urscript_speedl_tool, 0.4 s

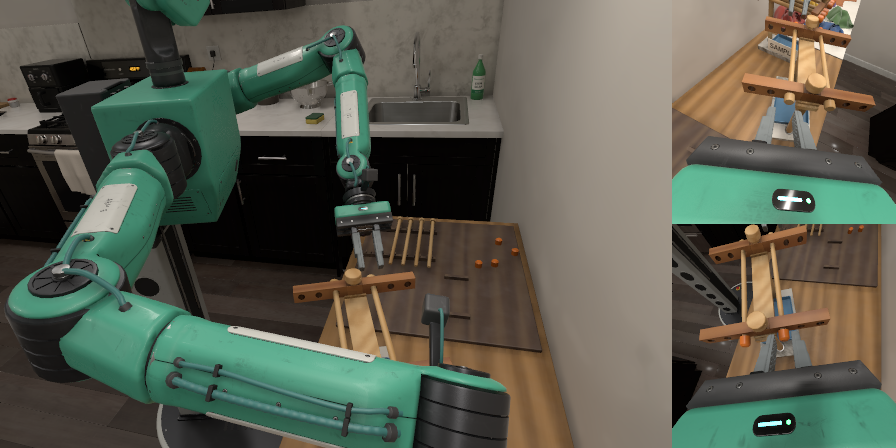R 56 445 339, -8 70 71, 99 1 10, 23. L 32 465 635, 8 54 -84, -100 0 -9, 26. Base. Camera 1504, -4 51 86, 100 8 0

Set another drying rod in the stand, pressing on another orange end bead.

speedl(in_tool([0.117, 0.089, 0.053, 0.06, -0.39, -0.19]), a=5) # right
rq_move(186) # right
speedl(in_tool([-0.160, -0.099, -0.144, -0.12, 0.00, 0.08]), a=5) # left
rq_move(195) # left
set_base([0.000, 0.000, 0.000])
